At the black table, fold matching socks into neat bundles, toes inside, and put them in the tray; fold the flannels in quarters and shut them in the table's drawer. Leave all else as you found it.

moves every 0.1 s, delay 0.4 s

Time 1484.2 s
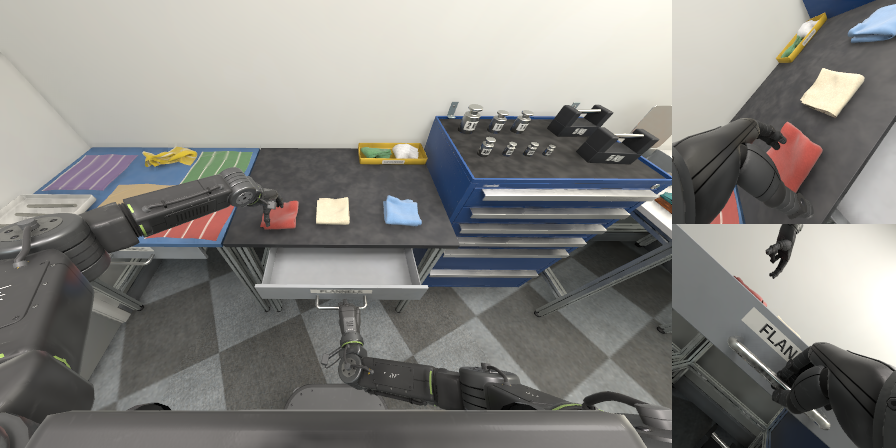C550 R506686315495576565495435576000t512534604i520544605m505540604r491536547l482535542e570624253 L451631370499600495475495403074t513504604i520417606m505417606r492466555l482467550e400568292 E500550

R501499487
R502500488498500499500
hold
Rt496515493i498492497m499496497
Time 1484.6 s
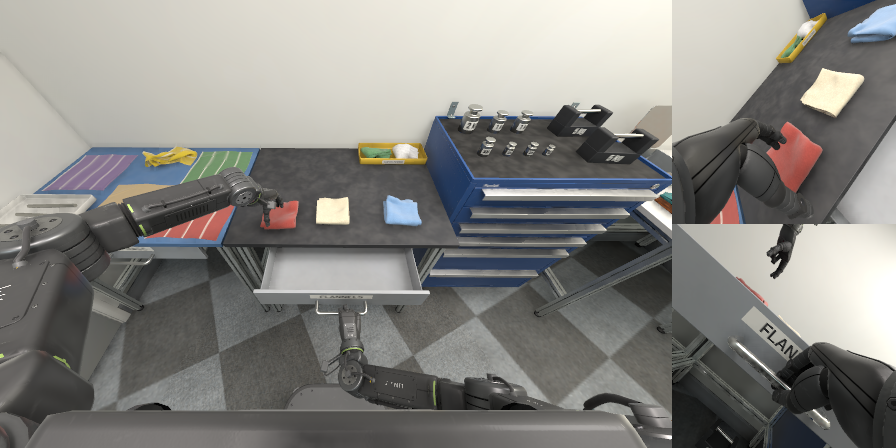C550 R506686311495578563494437577000t512534604i520544605m505540604r491536547l482535542e571625249 L451631370499600495475495403074t513504604i520417606m505417606r492466555l482467550e400568292 E500550

hold
hold
R502499495
R502499493
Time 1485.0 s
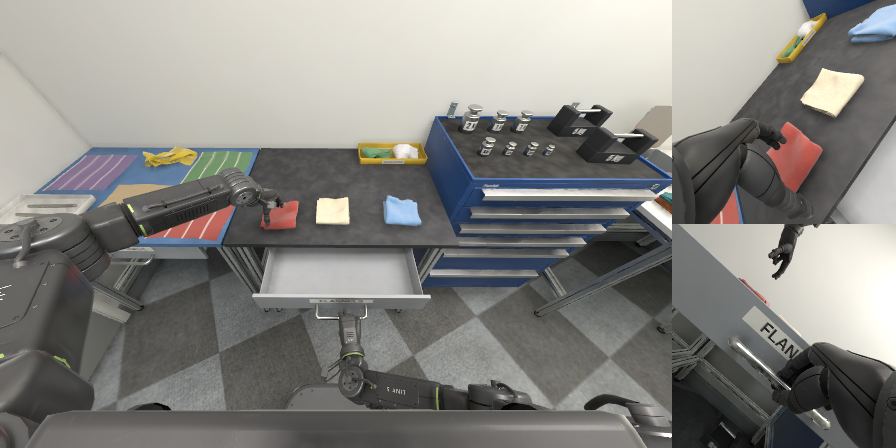C550 R506686308495578562494438578000t512535604i520544605m505540604r491536547l482535542e571625247 L451631370499600495475495403074t513504604i520417606m505417606r492466555l482467550e400568292 E500550

R502499490499500500500
R502499489
R502499487498499500500
R502499486t496514494i498491496e504500490
